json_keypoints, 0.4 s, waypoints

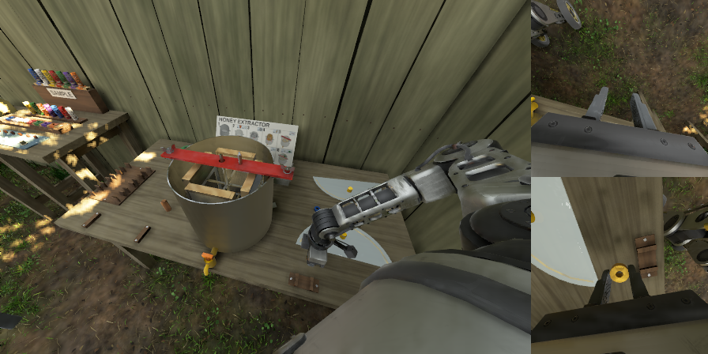R 252 -287 69, 0 0 -100, -74 68 0, 30. L 425 422 200, -1 0 -100, 59 81 0, 40. Base. Head -28 44. Camera 113 -39 671, 64 -34 -69, -47 -88 0
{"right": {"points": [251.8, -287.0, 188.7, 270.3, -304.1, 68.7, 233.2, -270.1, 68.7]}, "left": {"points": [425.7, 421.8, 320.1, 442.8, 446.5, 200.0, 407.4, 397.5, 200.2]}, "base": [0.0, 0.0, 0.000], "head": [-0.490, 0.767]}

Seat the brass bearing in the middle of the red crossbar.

{"right": {"points": [297.4, -259.5, 344.2, 303.2, -267.6, 224.2, 289.8, -252.0, 224.2]}, "left": {"points": [425.7, 421.9, 320.1, 442.7, 446.5, 200.0, 407.3, 397.5, 200.2]}}
